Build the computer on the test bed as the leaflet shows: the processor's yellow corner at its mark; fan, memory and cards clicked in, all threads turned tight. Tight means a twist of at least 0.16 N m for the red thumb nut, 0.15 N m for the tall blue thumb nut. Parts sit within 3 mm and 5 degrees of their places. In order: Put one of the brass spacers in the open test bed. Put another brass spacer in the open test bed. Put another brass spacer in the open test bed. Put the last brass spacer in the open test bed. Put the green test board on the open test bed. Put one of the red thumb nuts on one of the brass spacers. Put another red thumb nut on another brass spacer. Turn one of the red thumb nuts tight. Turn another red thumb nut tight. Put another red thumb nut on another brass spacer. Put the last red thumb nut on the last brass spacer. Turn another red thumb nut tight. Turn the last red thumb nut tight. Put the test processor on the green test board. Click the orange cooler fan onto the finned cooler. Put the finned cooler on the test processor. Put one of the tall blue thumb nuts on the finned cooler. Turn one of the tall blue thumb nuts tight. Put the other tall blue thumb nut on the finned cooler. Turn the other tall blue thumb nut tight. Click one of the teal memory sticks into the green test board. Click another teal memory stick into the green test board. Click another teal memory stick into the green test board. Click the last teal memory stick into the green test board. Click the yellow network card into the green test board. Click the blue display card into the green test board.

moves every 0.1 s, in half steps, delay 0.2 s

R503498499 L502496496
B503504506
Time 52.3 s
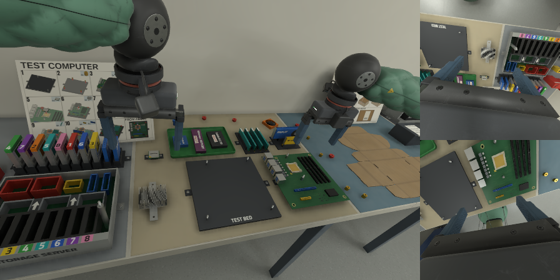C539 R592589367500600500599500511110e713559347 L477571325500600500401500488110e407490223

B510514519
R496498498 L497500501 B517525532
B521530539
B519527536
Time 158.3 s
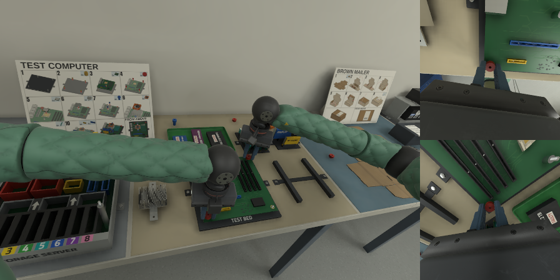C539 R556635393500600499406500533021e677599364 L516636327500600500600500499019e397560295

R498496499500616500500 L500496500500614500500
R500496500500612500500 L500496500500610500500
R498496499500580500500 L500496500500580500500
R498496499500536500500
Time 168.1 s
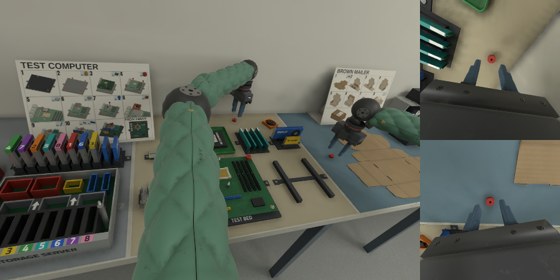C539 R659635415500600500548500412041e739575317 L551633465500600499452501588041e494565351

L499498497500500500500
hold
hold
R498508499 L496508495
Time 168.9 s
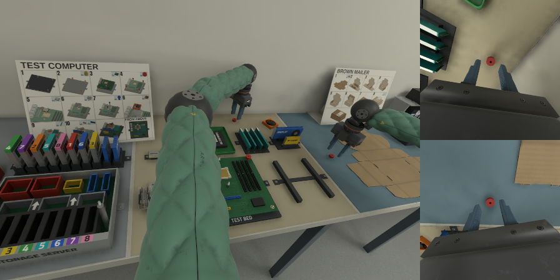C539 R659637415500600500548500412041e739575317 L551637465500600500452500588041e495568351

R498508499 L498510495
hold
R497498496
R499496497500500500476 L497496496500500500476
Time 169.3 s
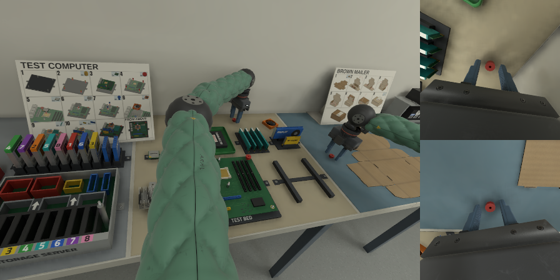C539 R659642415500600500548500412041e739577317 L551642466500600500452500588041e496570351

hold
hold
hold
hold
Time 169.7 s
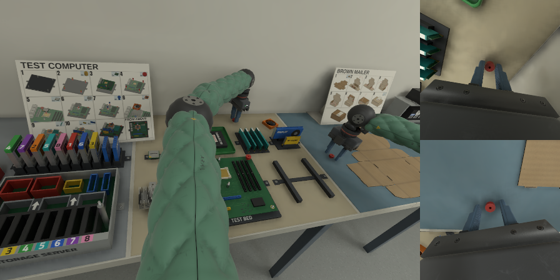C539 R659642415500600500548500412039e739577317 L550642466500600500452500588020e496571351

L498496495500500500496
R497496496500500500496
hold
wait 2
R498478499 L498478495
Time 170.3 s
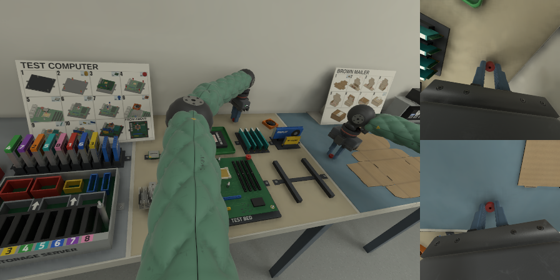C539 R659642415500600500548500412020e739577317 L551642466500600499452500588019e496571351

R496456495500498500500 L498454492503496499500e517484502
R484428487502488501500 L491426479503482499500e491464504
R471414473500476500500 L482412461500466500500
R448424457501460498500 L473422440498444499500
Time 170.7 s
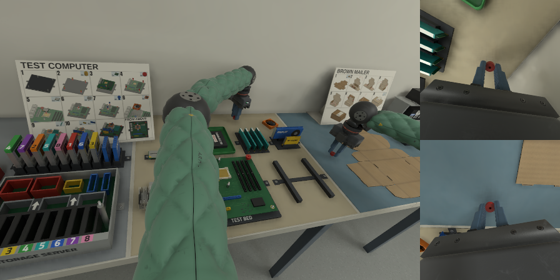C539 R658637415500600500549500413020e739576317 L550637465500600500450499587019e494568351

R432446445500446500500e492502516 L467450426498426499500e422478485
R418468433500434500500e486502522 L462472414498414499500e411484480
R411484428498428499500e481504528 L460486409498410499500e416490476
R407494423498422499500 L459494406498406499500e415498473
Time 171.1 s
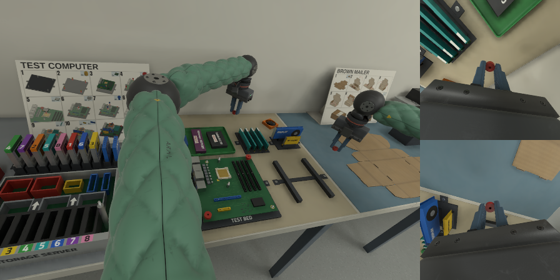C539 R648623405500600501573501432020e739573318 L545624453499600501418499558019e475558348

R405498422499422502500 L459498406498406499500e422502472
R403498419499420502500 L458496401498402499500e419496466
R403498419500420500500 L458496401498402499500e422496463
R401498418500418500500 L456498400498400499500e427500463
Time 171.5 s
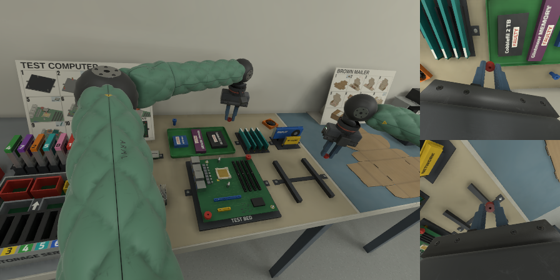C539 R629623390500600500598500481020e736573322 L537623434500600500400500496019e454555341

R399496417500418500500 L456500400498400499500e427500459
R399496417498418499500 L457502398498400499500e430494456
R396498415498416499500 L455504397498398499500
R397496418500416500500 L456504400500398500500
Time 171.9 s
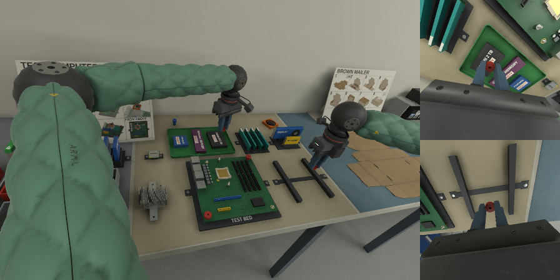C539 R609623373500600501592500539020e729576331 L528623413500600500427501432019e436552331

R397496416499416502500 L456508400500400500500
R400500415498418499500e411520573 L461514407498408499500e447504456
R398504414498416499500e399522575 L467520421498422499500
R405510422500422500500e401524567 L476524442498442499500
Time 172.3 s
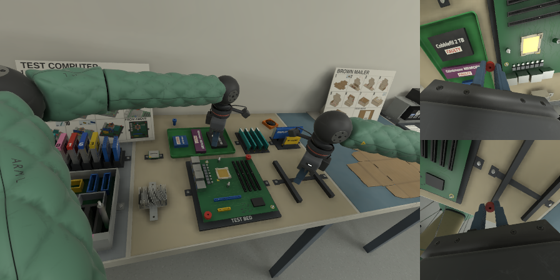C539 R588623356500600500554500584020e714581345 L520625393500600501489501401019e421551320

R426526438499440502500e418530547 L485528465499466502500
R453530464499462502500 L494520486500486500500
R478530482500482500500 L500510496
R493522492
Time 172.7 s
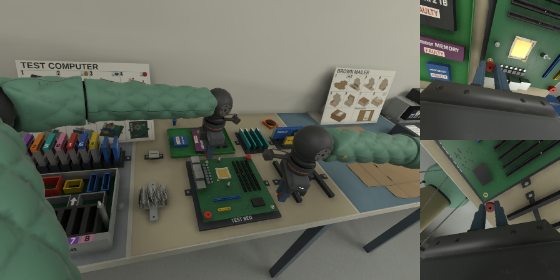C539 R571627342501600500508500600020e695586359 L516630383500600501524500403019e413551313

R500510496
hold
R499498497500500500500
hold
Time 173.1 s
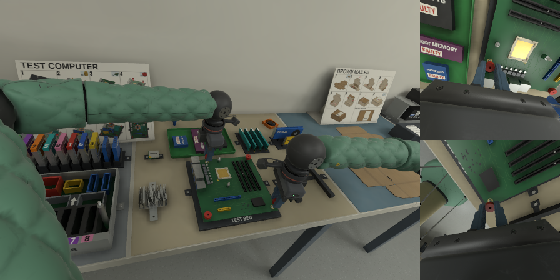C539 R569631340501600500502500600020e691589360 L516631383501600501525500403019e413552313

hold
hold
L501496498
hold
L501496498
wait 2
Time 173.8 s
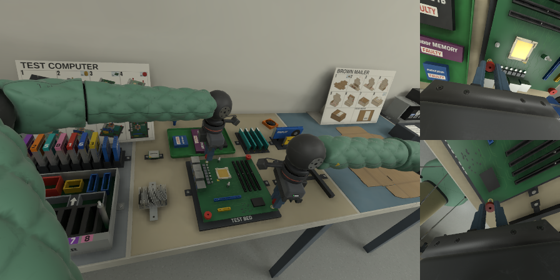C539 R569631340501600500502500600020e691589360 L516631383501600501525500403019e413552313

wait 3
R500500500 L498500499
R500504500 L498504499500498500500
R498506499 L498506499
R498506499 L501506498
R499506497 L501506498
